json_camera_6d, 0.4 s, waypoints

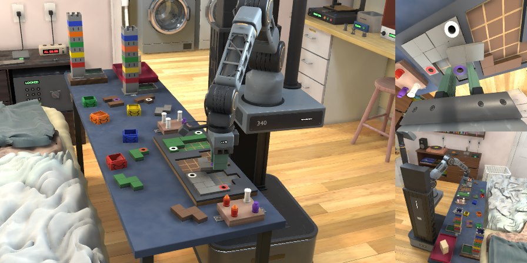R 59 85 1358, -3 90 43, -15 -43 89, 26. Base. Camera 707, 3 -91 -42
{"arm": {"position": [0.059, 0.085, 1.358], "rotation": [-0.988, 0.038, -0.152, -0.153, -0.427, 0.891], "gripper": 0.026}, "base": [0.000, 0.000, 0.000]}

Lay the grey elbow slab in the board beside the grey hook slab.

{"arm": {"position": [0.097, 0.109, 1.335], "rotation": [-0.937, 0.122, -0.328, -0.349, -0.407, 0.844], "gripper": 0.016}, "base": [0.000, 0.000, 0.000]}
